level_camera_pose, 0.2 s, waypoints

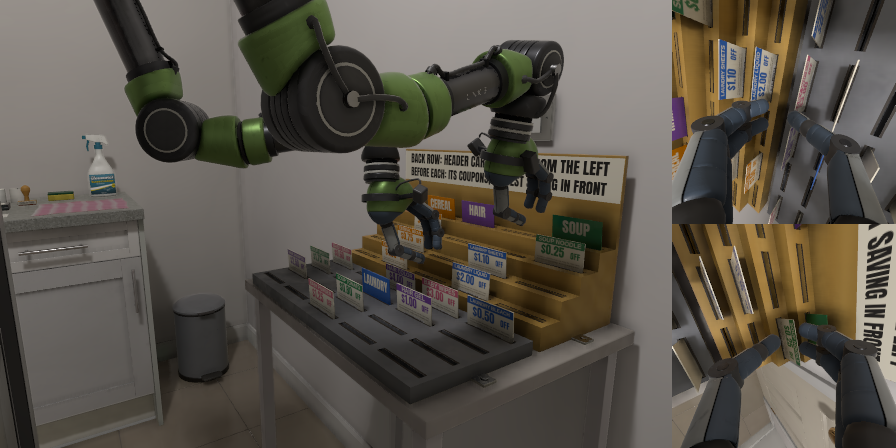R 312 131 735, 42 81 42, 75 -57 34, 20, tips 0 -13 146, 12 24 146, -12 24 146. L 149 203 762, 54 83 15, -68 53 -51, 20, tips 0 12 145, 12 -25 146, -12 -25 146. Base. Camera 305, 0 20 98, 100 1 0
R578533434542581542575443534020t500500500i500500500m500500500 L537551441554583515432553449020t500500500i500500500m500500500 B500500500

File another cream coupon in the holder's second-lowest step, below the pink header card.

R560538431543580543574442533020m500501500 L522548438553584515432552449020t500499500i500499500 B501500500
